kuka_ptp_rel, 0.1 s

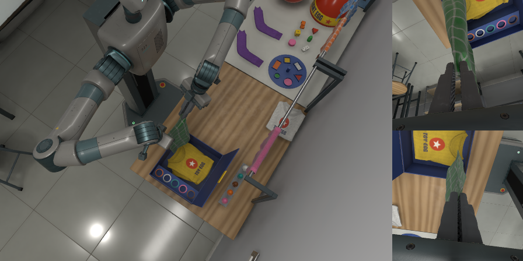R joints 144 69 -120 120 -54 88 -41, 438 -339 466, 0 27 -96, -100 0 0, 2. L joints 129 3 -108 99 144 -47 147, 442 -213 465, -14 -46 -88, 95 -30 0, 9. Torso joints 777. Base. Camera 709 -545 1586, -15 26 -95, 84 55 1

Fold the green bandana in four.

R: PTP_REL {A1 -0.15, A2 0.95, A3 -0.10, A4 0.13, A5 -0.59, A6 0.43, A7 -0.52}
R: GRIP(2.4)
L: PTP_REL {A1 -0.24, A2 -0.81, A3 -0.09, A4 -0.25, A5 -0.24, A6 0.55, A7 0.37}
L: GRIP(4.3)
